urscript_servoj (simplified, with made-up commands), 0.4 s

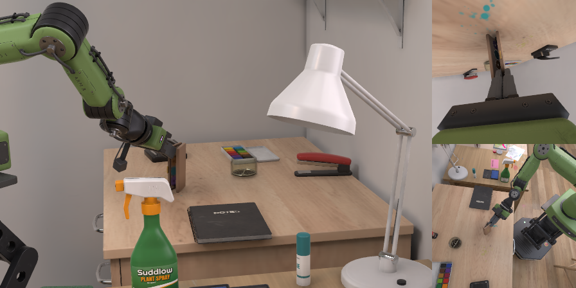R joints 81 74 36 110 -22 -13 -76, 445 -261 107, 84 9 -54, -4 99 9, 6. Torso joints 285. Camera -833 -1363 518, 78 58 -23, 59 -80 -3
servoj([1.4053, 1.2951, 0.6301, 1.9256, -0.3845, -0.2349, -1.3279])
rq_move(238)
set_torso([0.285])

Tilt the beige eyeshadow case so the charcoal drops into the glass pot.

servoj([1.4045, 1.2798, 0.6334, 1.9319, -0.3804, -0.2344, -1.3156])
rq_move(254)
